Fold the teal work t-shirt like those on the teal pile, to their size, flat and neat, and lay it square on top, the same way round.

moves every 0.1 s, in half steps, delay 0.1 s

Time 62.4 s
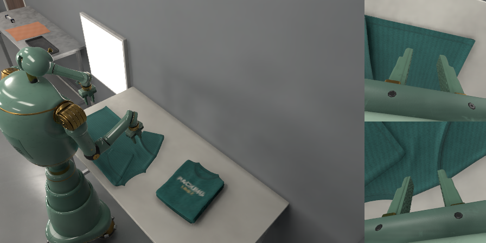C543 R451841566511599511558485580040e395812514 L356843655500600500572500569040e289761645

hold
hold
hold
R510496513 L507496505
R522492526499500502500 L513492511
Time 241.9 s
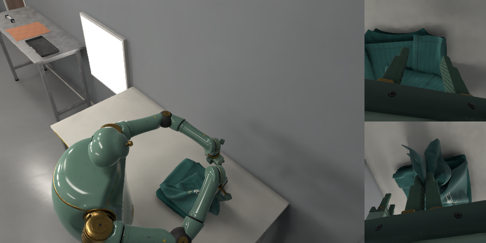C543 R561799443518596520434527430004e516776376 L570829510524596518562499421051e495766537

R499498504
hold
hold
hold
hold
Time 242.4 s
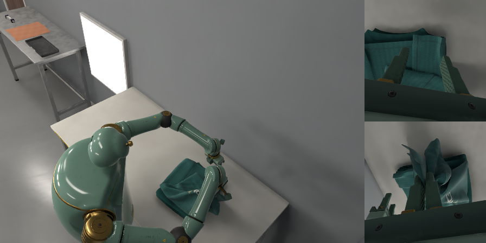C543 R561799443518596520434527430004e516776376 L570829510524596518562499421051e496766537

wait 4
L503504497
L508510495500500500497
L514518491
L518522488
L518524486
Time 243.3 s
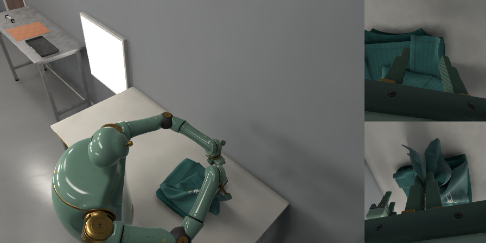C543 R561799443518596520434527430004e516776376 L572831509523596518562499421048e497767535

L518526488500500500496
L517528489
L514530491
L512530492
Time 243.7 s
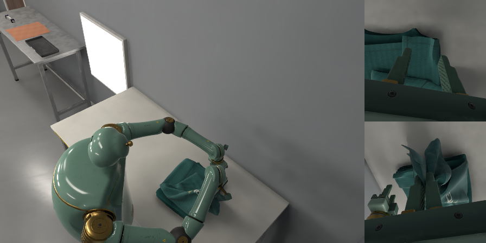C543 R561799443518596520434527430004e516776376 L576837507523596518562500421044e500771529

L508532495
L506534496
L503534497
L500534500
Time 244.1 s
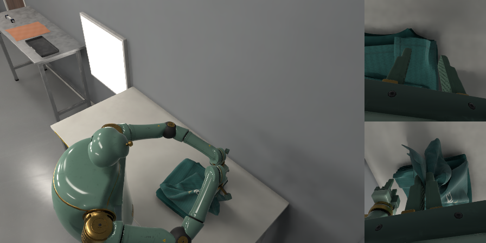C543 R561799443518596520434527430004e516776376 L578844505523596518562500421044e501775524

L498534499
L498536499
L498532499
L499526502
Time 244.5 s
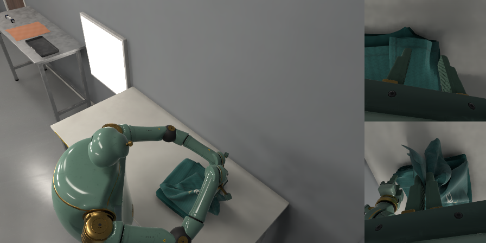C543 R561799443518596520434527430004e516776376 L578851505523596518562500421044e501779521

L498520499
hold
L498502499
L500498500502500501497
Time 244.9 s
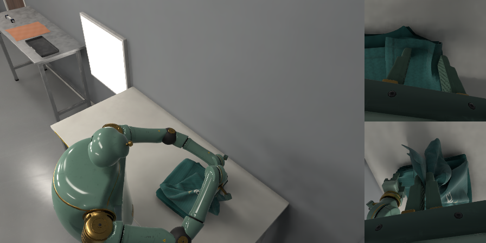C543 R561799443518596520434527430004e516776376 L578856505523596518562499421044e501781520

L500500500502500501509
hold
hold
hold
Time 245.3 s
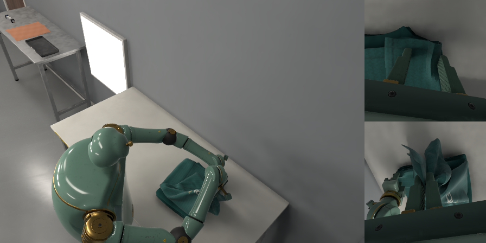C543 R561799443518596520434527430004e516776376 L579856505523596518562500421043e501781519

hold
L498500499
L498504499
L497510501
L499512502
L500512500
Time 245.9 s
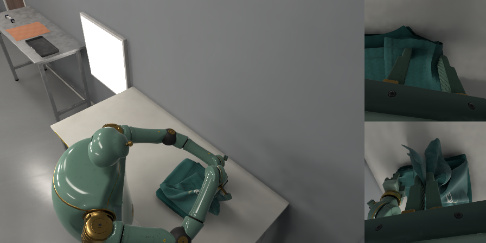C543 R561799443518596520434527430004e516776376 L578857505523596518562500421043e501782519

L498498499
hold
hold
hold
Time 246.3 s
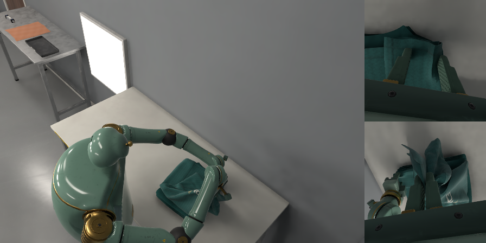C543 R561799443518596520434527430004e516776376 L578857505523596518562500421043e501782519

hold
hold
hold
hold
hold
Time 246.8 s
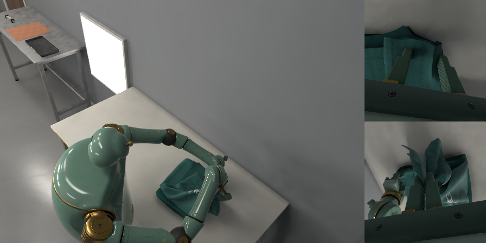C543 R561799443518596520434527430004e516776376 L578857505523596519562500421043e501782519

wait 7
L499500502
L499502502
hold
L500504500
hold
hold
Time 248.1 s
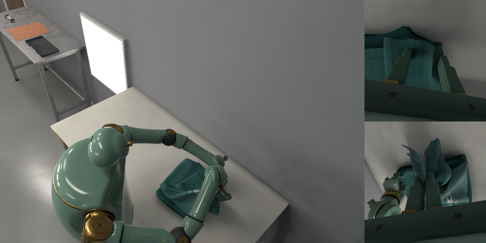C543 R561799443518596520434527430004e516776376 L579857505523596518562500421043e501782519

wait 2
L499504502500500500493
hold
L499504502500500500490
hold
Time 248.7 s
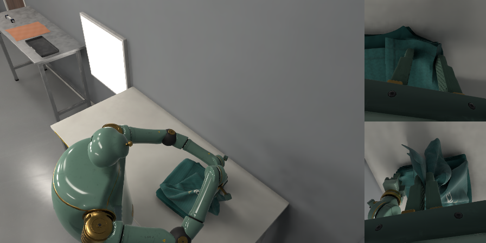C543 R561799443518596520434527430004e516776376 L579857505523596518562500421028e501782518

L500504500500500500509
hold
hold
hold
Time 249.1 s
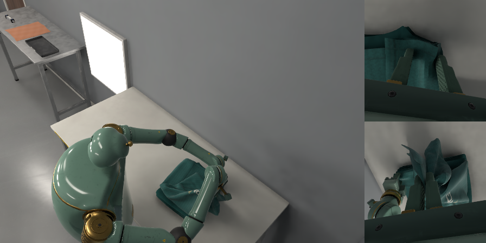C543 R561799443518596520434527430004e516776376 L579857505523596518562500421037e501782518

L499504502500500500494
hold
hold
hold
L500504500500500500494
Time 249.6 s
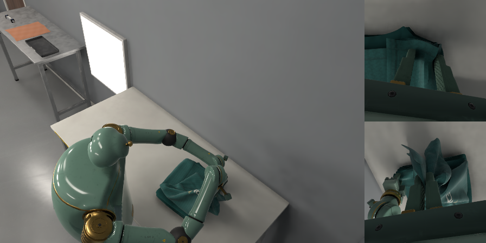C543 R561799443518596520434527430004e516776376 L579857505523596518562500421032e501782518

hold
hold
hold
L498504499498500499494
hold
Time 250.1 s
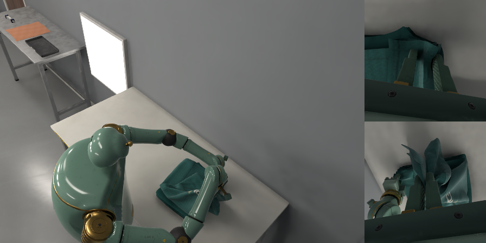C543 R561799443518596520434527430004e516776376 L579857505523596519562500421021e501782518

hold
hold
L500504500500500500494
hold
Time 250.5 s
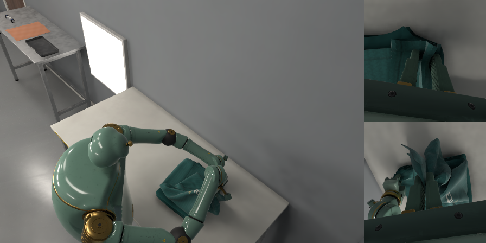C543 R561799443518596520434527430004e516776376 L579857505523596518562500421015e501782519

hold
hold
L498504499500500500495
hold
hold
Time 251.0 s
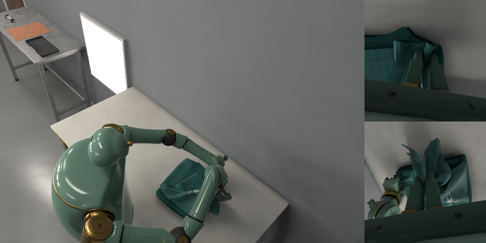C543 R561799443518596520434527430004e516776376 L579857505523596518562500421011e501782519

hold
L500504500500500500497
L500506500500500500497
hold
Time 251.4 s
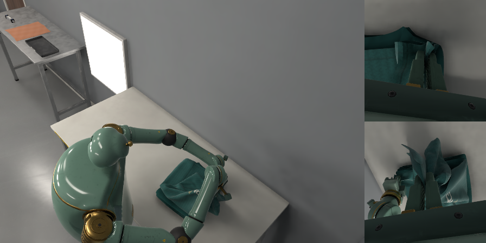C543 R561799443518596520434527430004e516776376 L579857505523595518562500421006e501782519

L498504499
L498504499500500500495
hold
hold
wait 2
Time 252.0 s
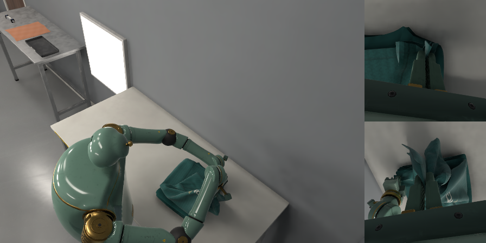C543 R561799443518596520434527430004e516776376 L579857505524595518561500421003e501782519

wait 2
R500498496500502500500 L500494500
R500498489501506498500 L500482500
R500496483501508496500 L500466500
R501496477501510496500 L498454499
R500496472501512496500 L498444499497494497500
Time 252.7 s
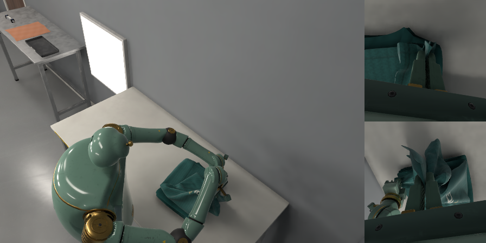C543 R561799441520596520432528432004e516776374 L579854505523595518561500421003e501780520

R502496468501514496500 L497442503493490495500
R502494468503514497500 L495442509491486495500
R502494468504516495500 L489444513490482494500
R502494468502516494500 L485448518488480491500
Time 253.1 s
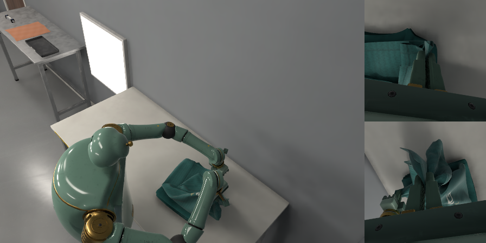C543 R562798435525595519427531439004e515777368 L578842506525595516566495425003e500775527

R500494466502514494500 L481448522488480491500
R500494466501514496500 L476450527488482491500
R502496467501516496500 L476452527488482493500
R502494468501516496500 L476454529488480493500e469472546
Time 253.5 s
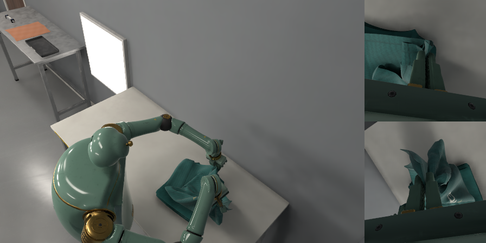C543 R562797428530594518423535447004e515777361 L574832510529595513575485436003e494771537

R502494468502514494500 L475454531488480491500
R500494466502514494500 L476454529488482491500
R500496466502516494500e492508476 L476458527488482493500
R502496467501516496500 L480458524490480494500
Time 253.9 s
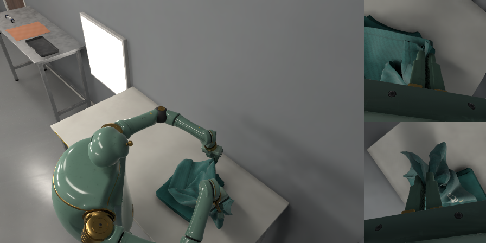C543 R563796422535592516419539456004e513777355 L569822517534594509582475448003e488766547

R502496467501514496500 L481458522490480492500
R500492466502514494500 L481460522488482491500
R500494468504516495500 L480460524488482491500
R500494468504516495500 L482460523488482491500
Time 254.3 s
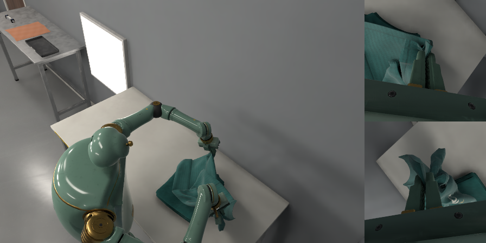C543 R563796415540591513416542465004e512778350 L565814521538592506586467462003e481763553

R502494467502514494500 L482462523488480491500
R502494467502514494500 L481464522488480491500
R500494466502516494500 L481464522488482491500
R500494466502516494500 L481464522488482491500
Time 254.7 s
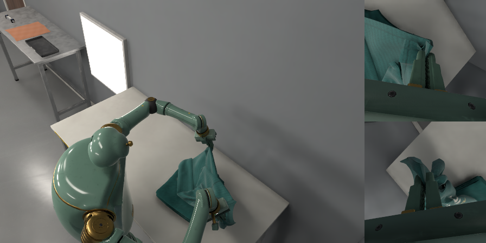C543 R564795408545589511415546475004e510778344 L562806526543590505588459477003e474760558

R500494466501514496500 L481464522490482492500
R500496466501514496500 L482466525490480494500
R500494468502514494500 L482468523490482494500
R501496470502514494500 L483472521490484492500
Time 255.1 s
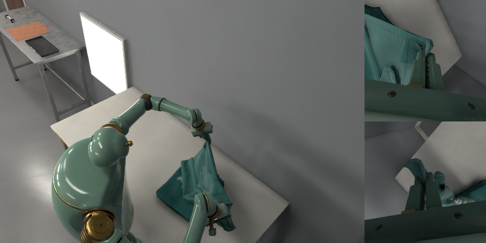C543 R564794401549587507414549485004e508777339 L558799531548588504588453492003e468758562

R501494475501512496500 L485476518492486493500
R501496481501510498500e495506492 L488482515493488495500
R499496485501506498500 L492488510495492496500
R499500491501504498500 L495494507
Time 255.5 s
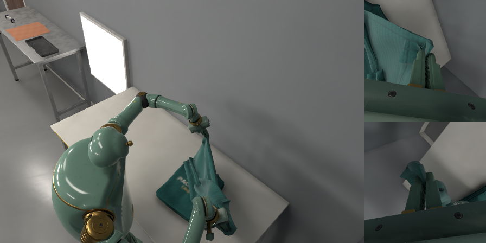C543 R564793396552586504415552493004e506778336 L555794535551586503586449504003e462757565

R500498496 L497496501498498499500
L498498499
hold
hold
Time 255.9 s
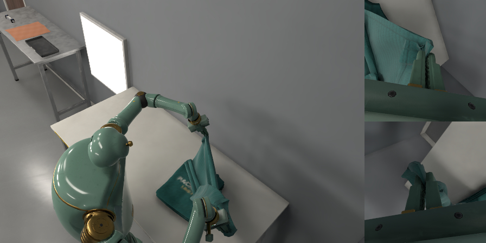C543 R564793395552585504415552494004e506778335 L554794535552585503585448506003e461757565

hold
hold
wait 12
R499498497
R497492497e498488495 L500494500
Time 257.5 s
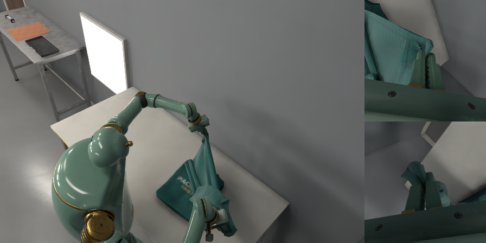C543 R564793395552585504415552494004e506778335 L555794536552585503585448506003e461757565

R496484499e497472492 L497484501e498490499
R498474499e495458492 L497474501e499482497
R498468499e494452493 L497466501e499476497
R498460499e494446493 L498460499e500468496
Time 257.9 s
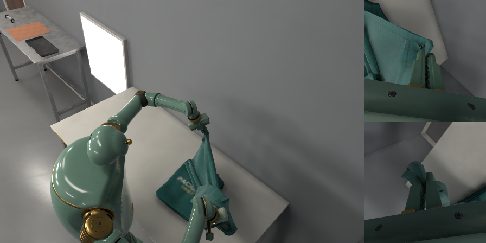C543 R564789394552585503415552494004e505773334 L554790536552585503585448506003e461755565

R498452499e493442495 L498452499e500466496
R498444499e495436496 L498444499e500460496
R498446499e494440498 L497448501e500460496
R498452499e494444498 L499452502e500460496
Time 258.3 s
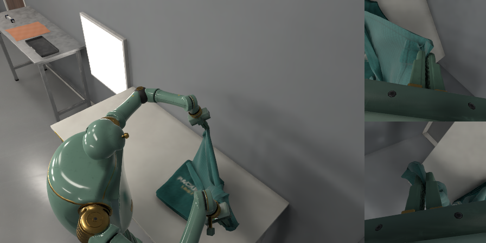C543 R564779394552585503415552494004e504761333 L554780535552585503585448506003e461748564

R500454500e494450498 L499456502e499462497
R499462497e494458498 L500460500e499464497
R498464499e494460500 L500464500e499468497
R498456499e494452500 L500456500e499462497
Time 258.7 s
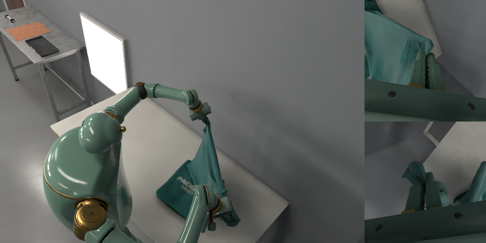C543 R564771394552585504415552494004e503750333 L554771535552585503585448506003e461740564

R500452500e494446500 L497452501e499458497
R498452499e494448498 L497450501e499456497
R498456499e494452498 L498456499e499458497
R499454497e496452499 L500456500e499458497
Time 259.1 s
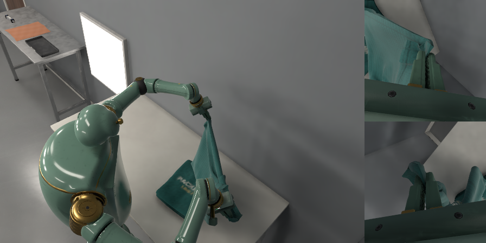C543 R564761395552585504415552494004e502740333 L554762536552585503585448506003e461732563

R501460498e496456499 L500460500e499462497
R500460500e496458499 L498460499e499464497
R498458499e496454499 L498456499e499462497
R498456499e496452499 L499456502e499460497
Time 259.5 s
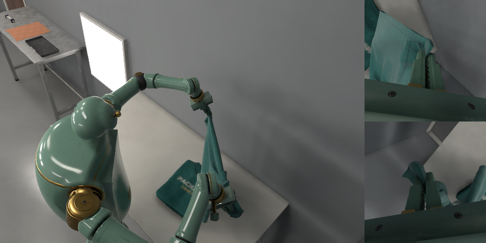C543 R564753395552585504415552494004e501731333 L554753535552585503585448506003e461724562

R499454497e496452499 L499456502e499458497
R500452500e498450499 L498452499e501456498
R500456500e498454499 L498456499e501462498
R498460499e498456499 L498460499e501464498
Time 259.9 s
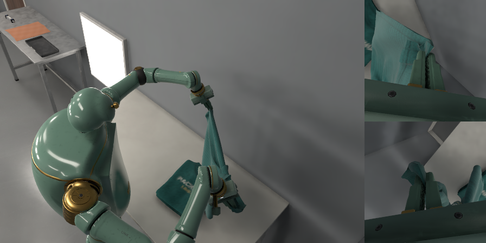C543 R564743394552585503415552494004e501720333 L555744536552585503585448506003e461715562

R498458499e496456499 L500460500e501462498
R498454499e498452499 L500454500e501458498
R498454499e498452499 L497454501e501458498
R499454497e498450499 L497454501e500458500
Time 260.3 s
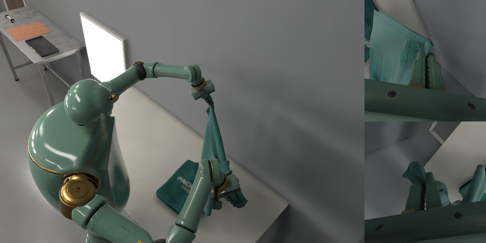C543 R564735395552585504415552494004e500711333 L555735535552585503585448506003e461707561

R501456498e499452497 L497456501e501460498
R500462500e498456499 L500460500e501464498
R498462499e498456499 L500462500e501464498
R498462499e497456497 L500462500e498462499
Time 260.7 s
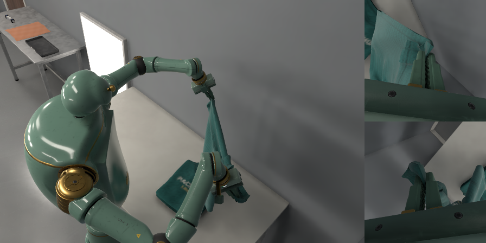C543 R564726395552585503415552494004e500701333 L555727535552585503585448506003e461699561

R498468499e497460497 L497468501e498468499
R498478499e499472497 L498478499e501480498
R498486499e499484497 L498486499
Re499496497
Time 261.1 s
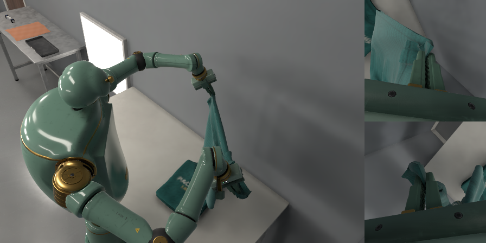C543 R564721395552585503415552494004e500693333 L555722536552585503585448506003e461692561

R501496498
hold
hold
hold
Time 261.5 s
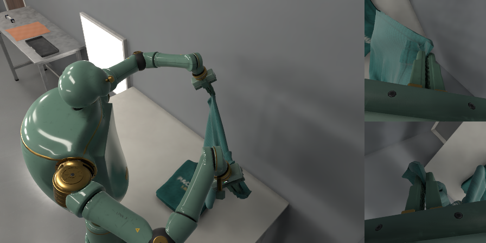C543 R564720394552585504415552494004e500693333 L555721536552585503585448506003e461692561

hold
hold
hold
hold
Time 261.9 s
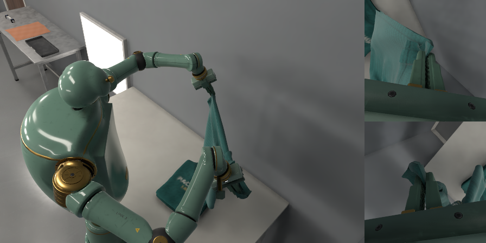C543 R564720394552585504415552494004e500693333 L555721536552585503585448506003e461692561

hold
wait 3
B499503503
B497506506
B495510510
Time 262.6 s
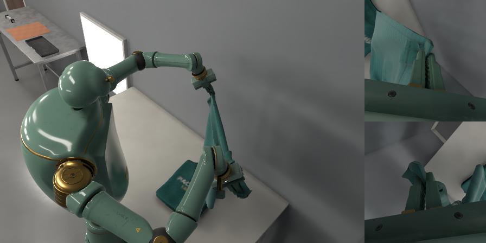C543 R564721395552585504415552494004e500693333 L554721536552585504585448507003e461692561

B493514514
B491518518
B489521521
B487524524
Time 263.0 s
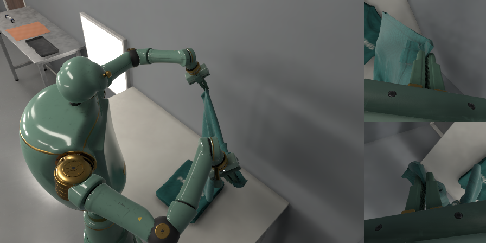C543 R562720408552585506415552490004e500693342 L546721548552585506585448510003e452692568

B486527527
B484530530
B483533533
B481536536
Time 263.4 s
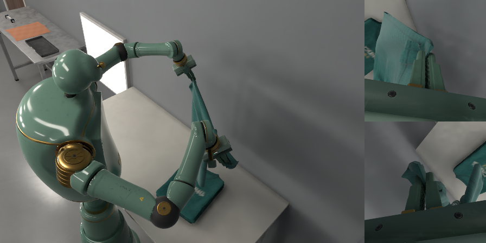C543 R557721430551585510416552483004e500693358 L529721569551585510584448517003e435692580

B480537537
B479539539
B479540540
L498498499 B478541542
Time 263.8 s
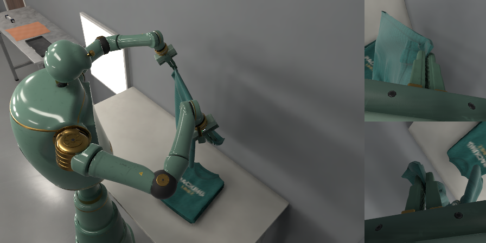C543 R546720460550585516419552474004e498693381 L503721595550585515581448526003e410692595

B478542542
B477543543
B477543543
B477542543
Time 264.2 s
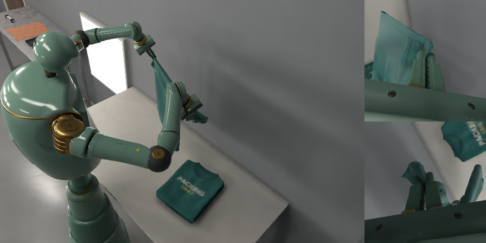C543 R531720491547585522422552465004e493693407 L472721620548585521577448536003e379692609

B478541542
B478541541
B479540539
B480537537
